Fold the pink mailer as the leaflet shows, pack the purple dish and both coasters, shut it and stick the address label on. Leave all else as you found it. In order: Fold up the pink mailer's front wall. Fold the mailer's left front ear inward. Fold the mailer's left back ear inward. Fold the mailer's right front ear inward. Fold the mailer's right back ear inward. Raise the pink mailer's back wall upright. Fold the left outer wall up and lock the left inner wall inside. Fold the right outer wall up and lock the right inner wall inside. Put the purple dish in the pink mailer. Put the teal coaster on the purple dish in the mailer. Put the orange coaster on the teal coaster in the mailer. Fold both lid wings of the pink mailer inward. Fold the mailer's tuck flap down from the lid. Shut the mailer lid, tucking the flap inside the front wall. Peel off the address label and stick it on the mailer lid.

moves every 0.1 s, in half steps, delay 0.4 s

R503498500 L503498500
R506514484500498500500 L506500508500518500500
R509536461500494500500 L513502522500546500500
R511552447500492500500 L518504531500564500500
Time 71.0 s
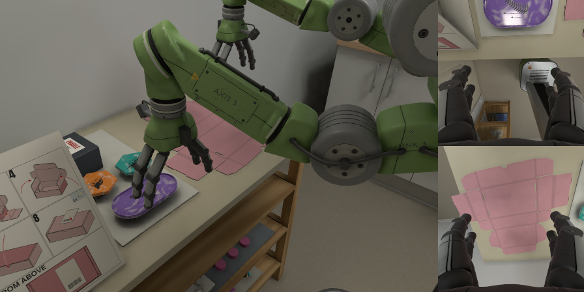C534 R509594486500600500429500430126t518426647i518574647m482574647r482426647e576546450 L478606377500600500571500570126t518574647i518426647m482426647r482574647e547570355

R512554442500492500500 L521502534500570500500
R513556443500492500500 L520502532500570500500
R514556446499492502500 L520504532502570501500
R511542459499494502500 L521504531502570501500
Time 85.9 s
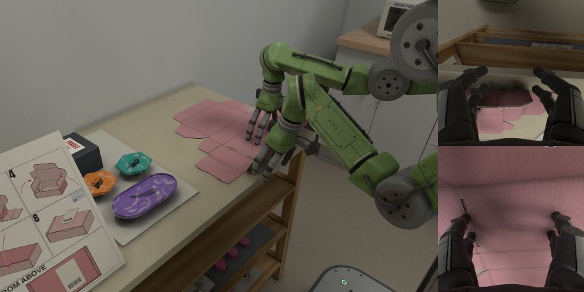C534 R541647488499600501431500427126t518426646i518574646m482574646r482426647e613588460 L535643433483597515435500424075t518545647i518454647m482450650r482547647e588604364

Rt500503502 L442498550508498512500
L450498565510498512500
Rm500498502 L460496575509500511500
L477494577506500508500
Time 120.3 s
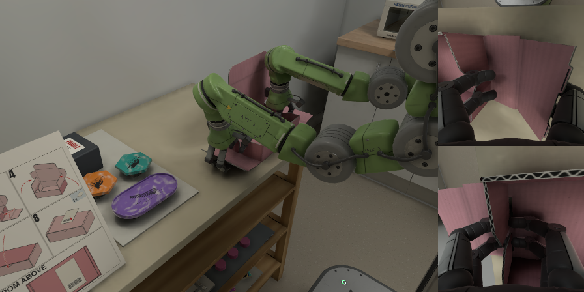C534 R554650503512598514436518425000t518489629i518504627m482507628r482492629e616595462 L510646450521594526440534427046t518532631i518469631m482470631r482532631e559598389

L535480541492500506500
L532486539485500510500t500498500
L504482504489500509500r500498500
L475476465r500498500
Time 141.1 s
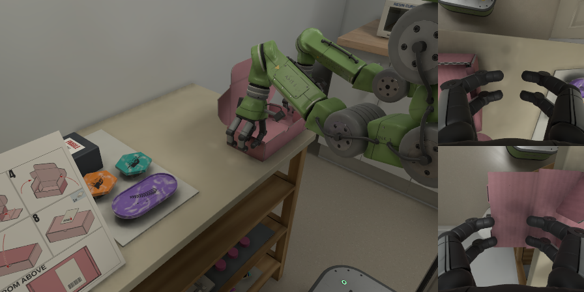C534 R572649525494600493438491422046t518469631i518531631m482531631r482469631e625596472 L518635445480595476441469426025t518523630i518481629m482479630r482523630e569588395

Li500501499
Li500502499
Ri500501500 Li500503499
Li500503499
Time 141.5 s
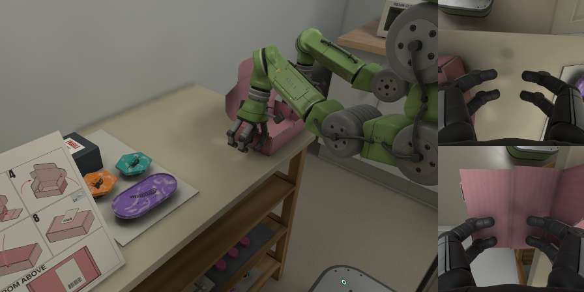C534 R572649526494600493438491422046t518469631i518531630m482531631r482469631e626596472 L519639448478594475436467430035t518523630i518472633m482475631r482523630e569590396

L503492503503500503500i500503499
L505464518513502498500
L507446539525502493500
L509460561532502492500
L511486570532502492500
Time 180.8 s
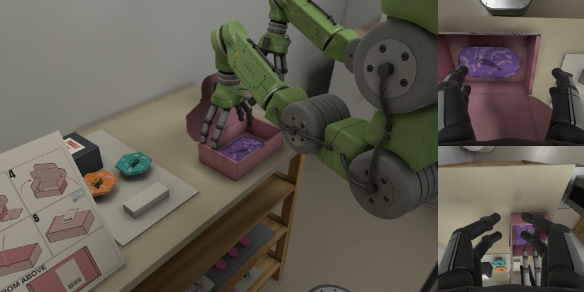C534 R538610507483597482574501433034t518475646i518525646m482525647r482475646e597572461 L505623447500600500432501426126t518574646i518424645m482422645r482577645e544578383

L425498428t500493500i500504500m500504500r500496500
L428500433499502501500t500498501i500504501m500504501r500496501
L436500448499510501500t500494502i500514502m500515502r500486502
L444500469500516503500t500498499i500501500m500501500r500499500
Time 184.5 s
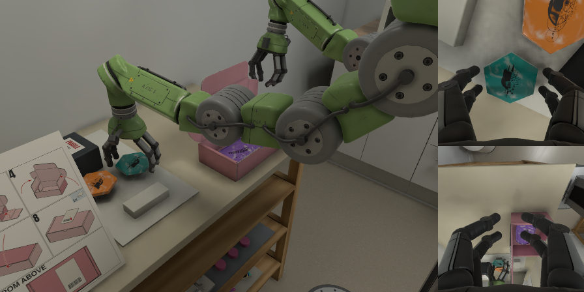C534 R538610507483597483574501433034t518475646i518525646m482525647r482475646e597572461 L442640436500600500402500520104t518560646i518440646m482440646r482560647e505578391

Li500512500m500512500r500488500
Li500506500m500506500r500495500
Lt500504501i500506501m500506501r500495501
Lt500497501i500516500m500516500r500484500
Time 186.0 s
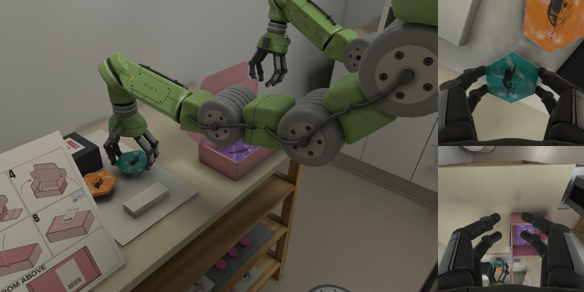C534 R538610507483597483574501433034t518475646i518525646m482525647r482475646e597572461 L443637436500600500402500520081t518550647i518453647m482453647r482550646e506578391

L546484483499468499500
L540494483499464499500
L540498483500462497500
L539496482500462497500
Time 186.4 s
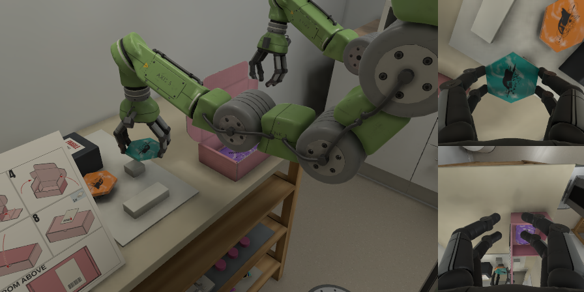C534 R538610507483597483574501433034t518475646i518525646m482525647r482475646e597572461 L453626433499600500401499512081t518550647i518453647m482453647r482550646e513579388

L539496482500462500500
L540496483500464500500
L540496483499464499500
L539496482500462497500
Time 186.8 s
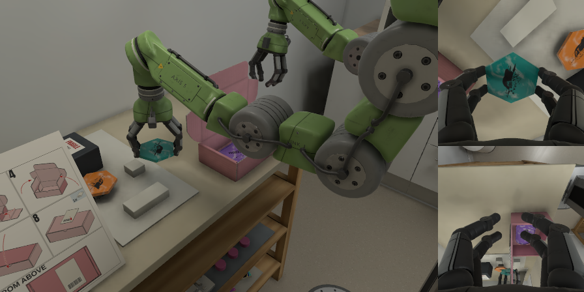C534 R538610507483597483574500433034t518475646i518525646m482525647r482475646e597572461 L461625430500600500401500485081t518550647i518453647m482453647r482550646e520580384

L539496482500462497500
L538496483500464500500
L539496485500464500500
L541498489499466499500
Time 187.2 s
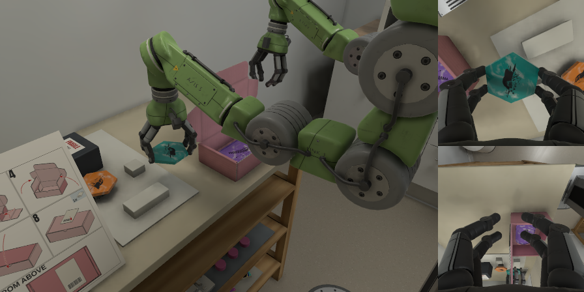C534 R538610507483597483574501433034t518475646i518525646m482525647r482475646e597572461 L470624426499600500409499458081t518550647i518453647m482453647r482550646e527580379

L548498507499474499500
L556500528500482500500
L567502551501490499500
L573504568
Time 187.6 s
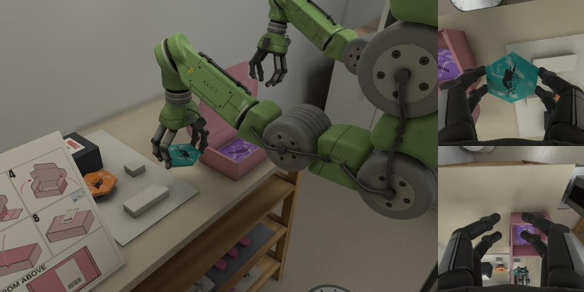C534 R538610507483597483574501433034t518475646i518525646m482525647r482475646e597572461 L478623423499600500424500435081t518550647i518453647m482453647r482550646e534580374

L576504577
L578504578
L576504577
L570502571
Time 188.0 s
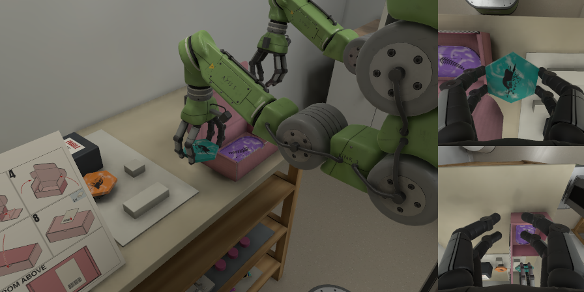C534 R538610507483597483574501433034t518475646i518525646m482525647r482475646e596572461 L491624431499600500433500426081t518550647i518453647m482453647r482550646e540579374

L545500542
L516498512
hold
hold
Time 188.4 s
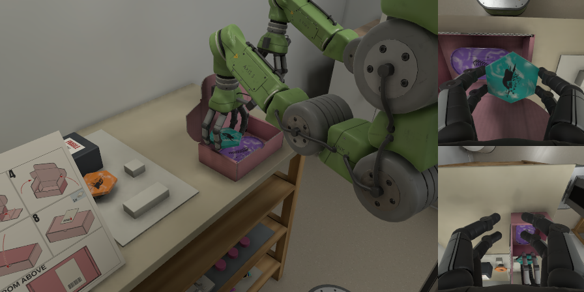C534 R538610507483597483574501433034t518475646i518525646m482525647r482475646e596572461 L507625448499600500433499426081t518550647i518453647m482453647r482550646e544577381

hold
hold
L500500497
hold
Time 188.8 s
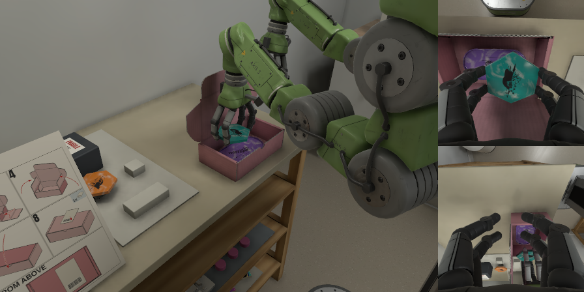C534 R538610507483597483574501433034t518475646i518525646m482525647r482475646e597572461 L511625452500600500433500426081t518550647i518453647m482453647r482550646e545576384

L500498497
hold
L500498497
hold
L510514510
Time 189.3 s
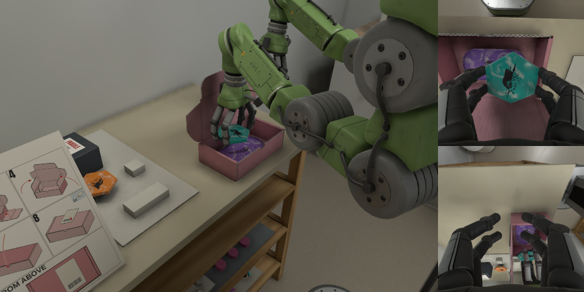C534 R538610507483597483574501433034t518475646i518525646m482525647r482475646e597572461 L511625452500600500433500426081t518550647i518453647m482453647r482550646e545577383

L528540529
L537556537
L532558533500498500500
L523556522
L513552509
L504538501t500493500i500512499m500513499r500485500
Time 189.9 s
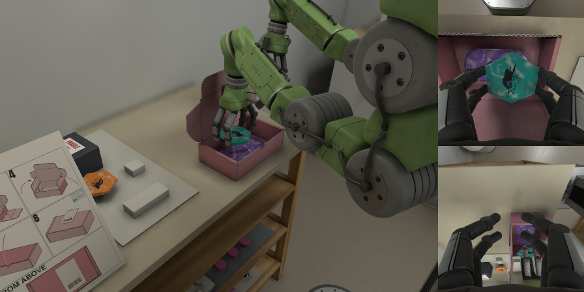C534 R538610507483597483574501433034t518475646i518525646m482525647r482475646e597572461 L513630455500600500432500426081t518550647i518453647m482453647r482550646e546578385

L501516499t500499500i500500501m500500501r500500501
Lt500501500i500499500m500499500r500501500
Lt500502500i500499500m500499500r500501500
Lt500502500i500499500m500499500r500502500
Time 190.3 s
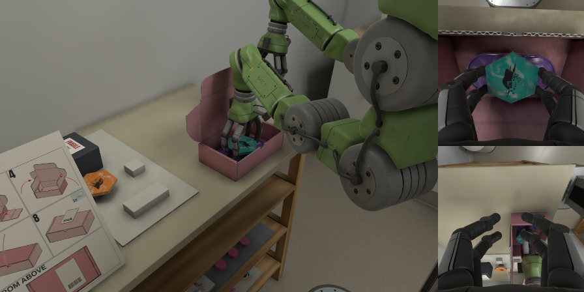C534 R538610507483597483574501433034t518475646i518525646m482525647r482475646e597572461 L518642460500600499433499426081t518550647i518453647m482453647r482550646e547583388

Lt500503500i500498500m500498500r500502500
Lt500507500i500491500m500491500r500508500
Lt500507500i500490500m500490500r500508500
Lr500505500
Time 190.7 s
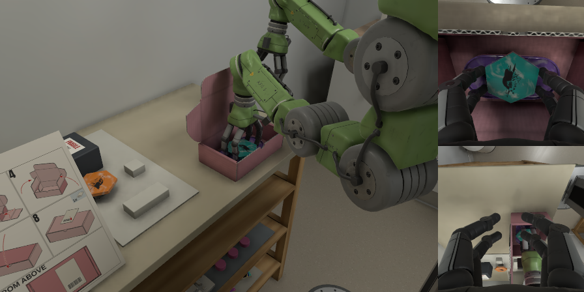C534 R538610507483597483574501433034t518475646i518525646m482525647r482475646e597572461 L518644460500600500433500426086t518553647i518451647m482451647r482552647e547584388

hold
hold
hold
hold
hold
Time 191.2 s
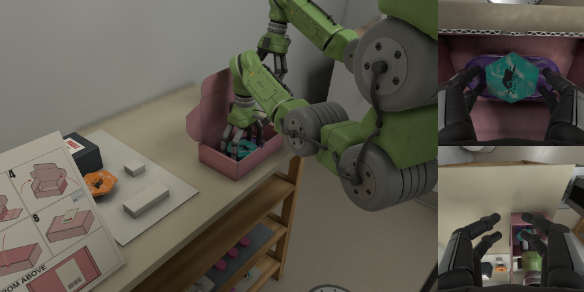C534 R538610507483597483574501433034t518475646i518525646m482525647r482475646e597572461 L518645460500600500433500426103t518560647i518441647m482441647r482560647e547584388

L498454496
L493414490
L481408477
L469424460
L451448444
L437468430
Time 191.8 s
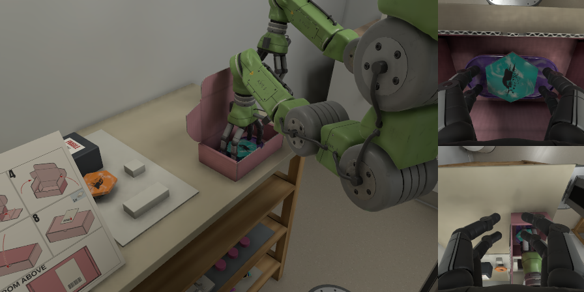C534 R538610507483597483574501433034t518475646i518525646m482525647r482475646e597572461 L518641460500600500433500426104t518560647i518441647m482440647r482560647e547583388

L427484423
L424494423
L424498423
L425498425
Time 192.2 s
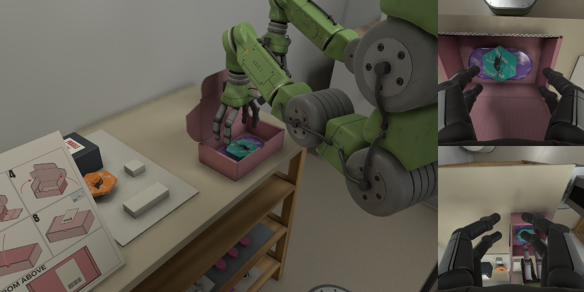C534 R538610507483597482574501433034t518475646i518525646m482525647r482475646e597572461 L511625453500600501433500426104t518560647i518441647m482440647r482560647e545576384

L425500425
L424500423
L423500431
L417498442
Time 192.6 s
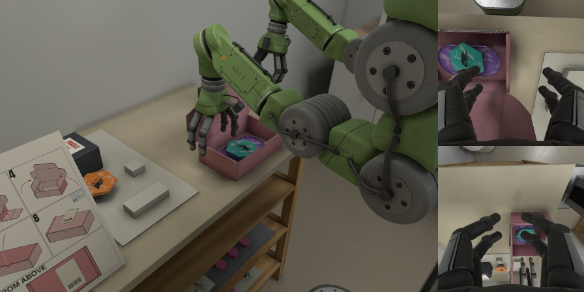C534 R538610507483597483574501433034t518475646i518525646m482525647r482475646e597572461 L495623437500600501433501426104t518560647i518441647m482440647r482560647e541576377

L411500461
L404502479
L398502492
L395502501
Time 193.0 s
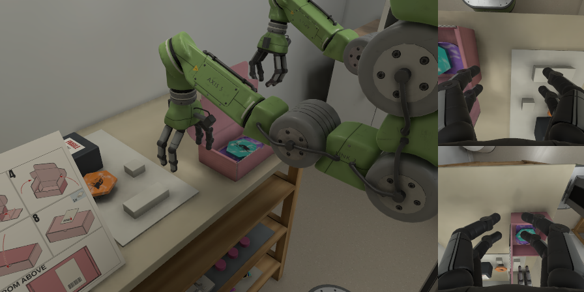C534 R538610507483597483574501433034t518475646i518525646m482525647r482475646e597572461 L478623421501600501433501426104t518560647i518441647m482440647r482560647e536577372

L394500505
L395500504
L395500504
L403500505
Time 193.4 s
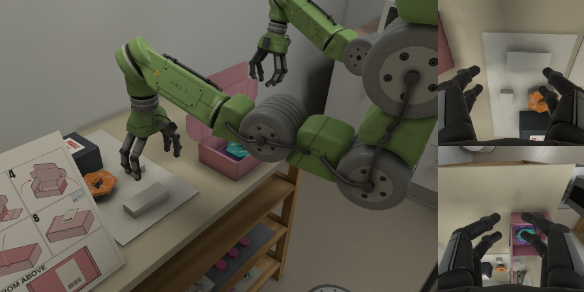C534 R538610507483597483574501433034t518475646i518525646m482525647r482475646e597572461 L457624415501600500433501426104t518560647i518441647m482440647r482560647e521575376

L439498504
hold
L503498503
hold
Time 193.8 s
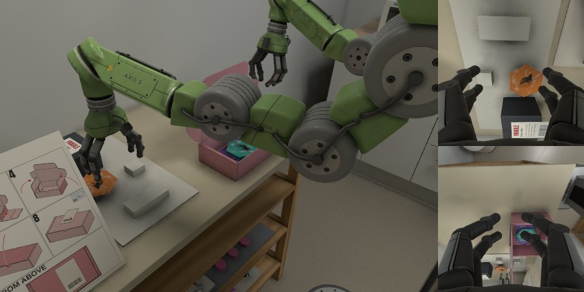C534 R538610507483597483574501433034t518475646i518525646m482525647r482475646e597572461 L434625416502600500433501426104t518560647i518441647m482440647r482560647e502567381

L503502500500498503500
L494534497
L487564493500500503500
L487570493
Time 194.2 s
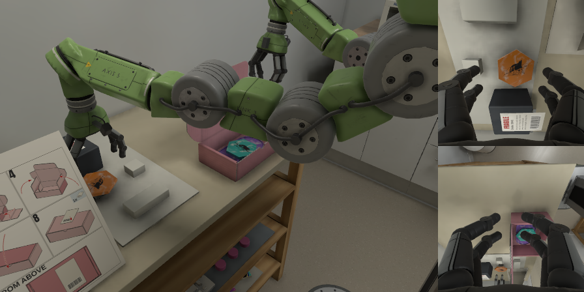C534 R538610507483597483574501433034t518475646i518525646m482525647r482475646e597572461 L425625416501600500433501426104t518560647i518441647m482440647r482560647e495563383

L494560495
L498532496
L503508497
hold
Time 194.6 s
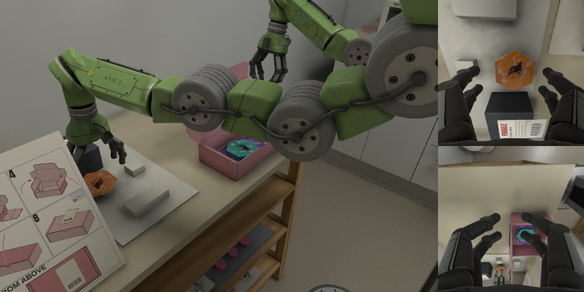C534 R538610507483597483574501433034t518475646i518525646m482525647r482475646e597572461 L424632416500600500434500425104t518560647i518441647m482440647r482560647e494566383

Lt500495500i500502500m500502500r500498500
Lt500490500i500507500m500507500r500493500
Lt500487500i500511500m500511500r500489500
Li500511500m500511500r500489500
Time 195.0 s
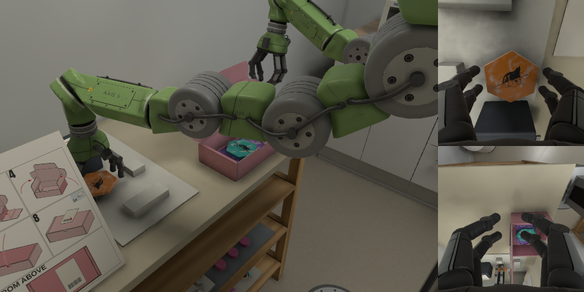C534 R538610507483597483574501433034t518475646i518525646m482525647r482475646e597572461 L422640415499600500433499425104t518560647i518441647m482440647r482560647e493568383

Li500509500m500509500r500491500
Lt500508500i500500499m500500499r500500499
Lt500500501i500510500m500509500r500491500
Lt500491500i500520499m500520499r500479499
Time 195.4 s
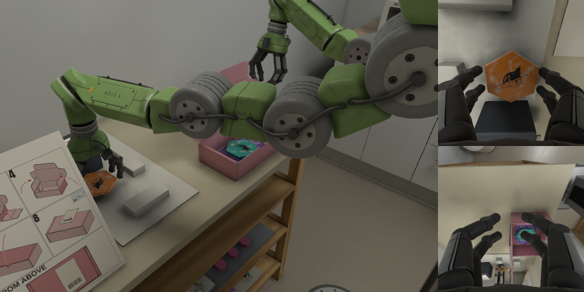C534 R538610507483597483574501433034t518475646i518525646m482525647r482475646e597572461 L423640415499600500433499425088t518551647i518447647m482447647r482554647e493568383

Lt500483499i500527497m500528497r500471497
Li500526497m500526497r500470497
hold
hold
